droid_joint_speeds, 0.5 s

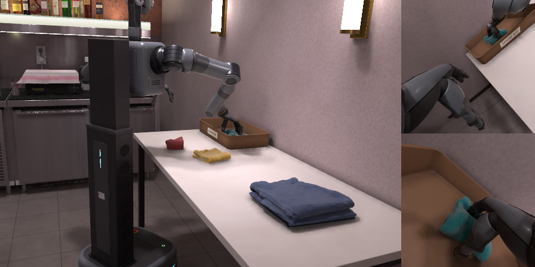R joints 66 50 -104 91 29 -60 119, 626 -212 830, 4 -3 -100, 86 -51 5, 85, tips 17 -4 123, 28 97 125, 6 97 125, -17 97 121. L joints 5 65 -18 131 55 -62 13, 492 224 989, 0 1 -100, -82 57 0, 96, tips 17 13 122, 29 -106 123, 6 -107 125, -18 -107 121. Torso joints 729. Base. Camera -1183 -1324 1367, 78 58 -25, 60 -80 4

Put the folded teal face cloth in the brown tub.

[0.08, 0.17, 0.06, 0.22, 0.07, -0.03, -0.13, 0.13, 0.000, 0.000, 0.000, 0.000, 0.003, -0.001, 0.000, 0.002, -0.001, 0.000, 0.000, 0.000, -0.01, 0.00, 0.00, 0.00, 0.00, 0.00, 0.00, 0.00, 0.000, 0.000, 0.000, 0.000, 0.000, 0.000, 0.000, 0.000, 0.000, 0.000, 0.000, 0.000, 0.000, 0.000, 0.000, 0.000]
